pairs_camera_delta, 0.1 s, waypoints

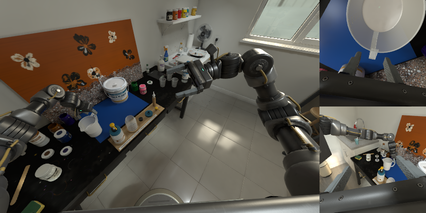R 54 -91 402, -96 29 2, -24 -85 47, 110. L -507 47 788, 0 41 91, -100 0 0, 55. Base. Head -3 46. Camera 749, 0 -69 -72

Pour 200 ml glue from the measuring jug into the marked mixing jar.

R: position x=+0 y=+0 z=-1 | L: position x=-1 y=+21 z=+45 rotation rx=+0.3 ry=+0.6 rz=+1.1 | head pan=+0.2 tilt=-0.1
